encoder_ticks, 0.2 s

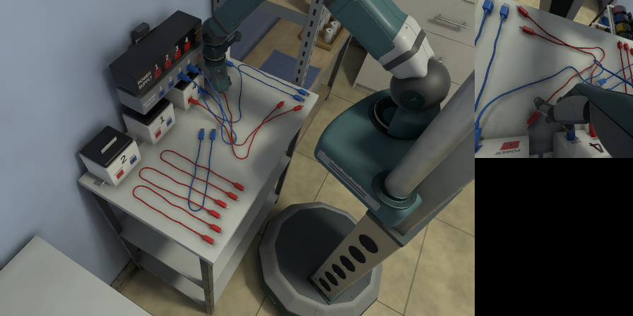R joints -21 52 92 36 -142, 584 161 38, 57 -18 -80, -76 24 -60, 0, tips 59 54 110, 20 45 120, 5 31 75. Torso joints 714. Base. Camera -109 656 841, 42 -38 -82, -61 -79 5
1814,2640,3092,2461,430,0,59,54,110,20,45,120,5,31,75,714,0,0,2048

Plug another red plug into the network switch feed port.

1819,2646,3091,2440,435,0,60,54,110,20,45,120,5,33,71,714,0,0,2048
